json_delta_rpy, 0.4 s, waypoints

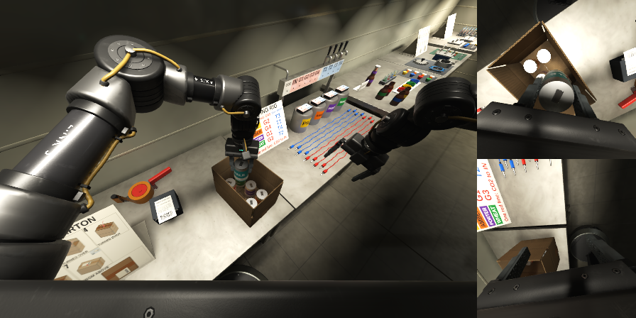R 476 -368 332, 18 16 -97, -71 -66 -24, 110. L 492 -10 296, -15 2 -99, 13 99 0, 57. Base. Head 0 50. Camera 128 0 785, 64 0 -77, 0 -100 0

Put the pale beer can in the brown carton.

{"right": {"position": {"x": -0.3, "y": -0.4, "z": -0.1}, "rotation": {"roll": 0.0, "pitch": -0.1, "yaw": 0.0}}, "left": {"position": {"x": -0.1, "y": 0.0, "z": -141.6}, "grip": 0.47}, "head": {"pan": -0.1, "tilt": 0.0}}
